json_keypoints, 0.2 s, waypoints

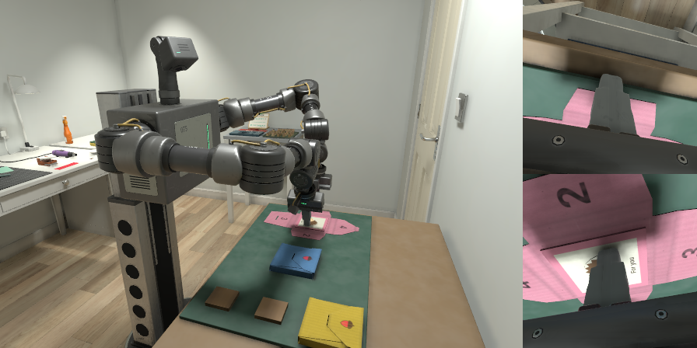R 487 82 28, 0 35 -94, -100 -1 0, 0. L 485 234 25, 0 0 -100, 100 1 0, 0. Base. Camera 673 -869 521, -33 89 -32, 94 34 -1
{"right": {"points": [486.4, 41.0, 140.2, 496.5, 82.5, 27.6, 476.5, 82.4, 27.6]}, "left": {"points": [485.1, 234.9, 145.3, 494.8, 234.6, 25.3, 474.8, 234.4, 25.3]}, "base": [0.0, 0.0, 0.000]}

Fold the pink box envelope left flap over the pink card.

{"right": {"points": [487.1, 41.3, 132.4, 496.7, 82.7, 19.7, 476.7, 82.3, 19.7]}, "left": {"points": [487.0, 230.2, 140.1, 496.6, 229.9, 20.1, 476.2, 229.7, 20.2]}}
